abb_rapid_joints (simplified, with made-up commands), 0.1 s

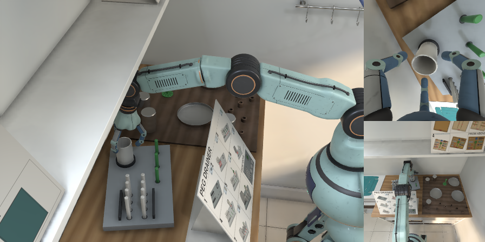R joints -3 61 38 0 65 -130, 735 38 118, 18 1 -98, -67 73 -12, 79, tips 0 -48 146, 41 24 146, -41 24 146. Torso joints 310. Base. Camera 328 1128 1148, 14 -76 -64, -99 -17 -2
MoveAbsJ [-3.0,61.2,37.9,-0.4,65.3,-129.7], v10, fine, tool0;
g_MoveTo 79.4;
Set_thumb [0.0,-47.6,146.4];
Set_index [41.4,24.0,146.2];
Set_middle [-41.2,24.1,146.2];
Set_torso [309.8];
Set_base [0.0,0.0,0.0];

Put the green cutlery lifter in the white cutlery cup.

MoveAbsJ [-3.0,60.5,36.1,-0.4,67.8,-129.7], v150, fine, tool0;
g_MoveTo 80.2;
Set_thumb [0.0,-48.0,146.4];
Set_index [42.2,24.5,146.2];
Set_middle [-41.5,23.7,146.2];
Set_base [0.0,-0.1,0.0];
